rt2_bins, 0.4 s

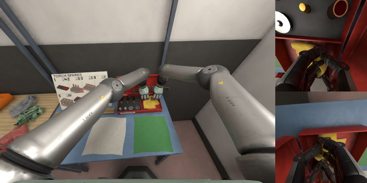R 681 -150 45, -1 16 -99, -100 -9 0, 1, tips 0 -8 145, 23 -1 145, 0 10 148, -23 1 146. L 676 -67 48, 2 -17 -99, 100 9 1, 0, tips 0 8 144, 23 6 144, 0 -9 148, -23 4 144. Base. Head 0 45. Camera 139 -2 672, 70 0 -71, 0 -100 0

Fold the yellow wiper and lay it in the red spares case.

0 128 128 128 128 128 128 255 128 128 128 128 128 128 128 128 128 128 128 128 127 128 128 128 128 128 255 128 128 128 128 128 128 128 128 128 128 128 128 128 128 128 128 128
